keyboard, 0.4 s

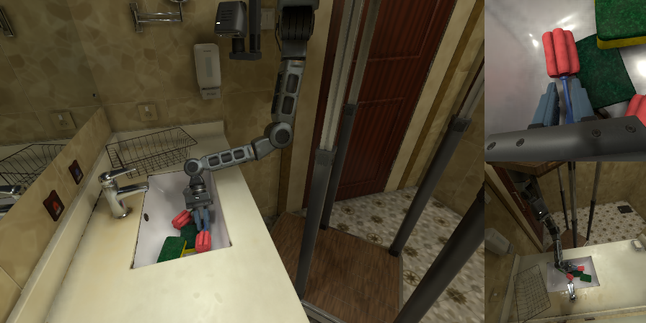R -161 652 602, 17 76 -62, -99 15 -8, 22. Camera 1336, -1 52 85, 100 2 0

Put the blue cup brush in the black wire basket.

> f12 x8
